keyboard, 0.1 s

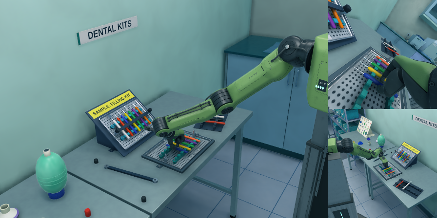R 26 882 1340, 9 99 11, 57 -14 81, 5, tips 16 32 124, 15 61 126, 6 44 70, -10 41 63. Base. Camera 917, -2 45 89, 100 4 0

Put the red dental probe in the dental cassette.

> x1 thumb -1 0 0 middle 0 0 1 ring 0 0 1
